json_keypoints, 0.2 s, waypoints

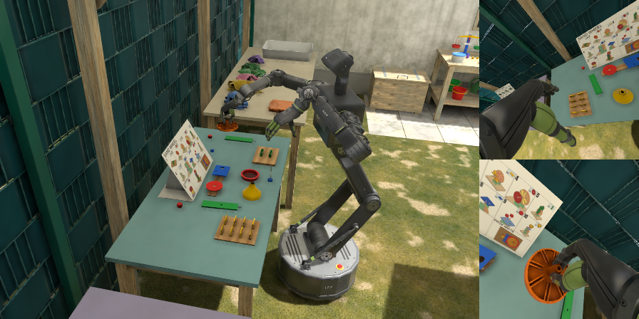R 569 -290 240, 0 0 -100, 94 -33 0, 12, tips 17 31 124, 23 59 126, 5 57 125, -10 43 56, -22 42 51. L 393 338 471, 0 0 -100, -100 0 0, 96, tips 15 12 123, 21 -106 124, 4 -106 125, -13 -107 122, -28 -104 102. Base. Camera 769 1850 1282, -11 -85 -52, -99 12 2
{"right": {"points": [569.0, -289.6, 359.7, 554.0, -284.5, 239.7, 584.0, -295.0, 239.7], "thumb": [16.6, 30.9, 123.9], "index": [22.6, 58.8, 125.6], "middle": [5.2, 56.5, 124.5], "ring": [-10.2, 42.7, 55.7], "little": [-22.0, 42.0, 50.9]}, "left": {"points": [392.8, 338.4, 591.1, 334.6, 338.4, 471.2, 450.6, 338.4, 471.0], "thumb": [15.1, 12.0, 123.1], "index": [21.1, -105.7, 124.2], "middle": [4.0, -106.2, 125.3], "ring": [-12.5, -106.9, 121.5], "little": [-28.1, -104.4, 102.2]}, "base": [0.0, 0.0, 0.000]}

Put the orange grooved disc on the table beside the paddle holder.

{"right": {"points": [569.0, -289.4, 360.2, 559.6, -286.2, 240.2, 578.5, -292.8, 240.2], "thumb": [18.7, 56.9, 113.9], "index": [19.9, 39.5, 117.3], "middle": [5.3, 47.2, 119.7], "little": [-21.5, 41.5, 51.2]}, "left": {"points": [392.8, 338.8, 591.2, 334.6, 338.7, 471.2, 450.6, 338.7, 471.1]}, "base": [4.6, 36.2, 0.002]}
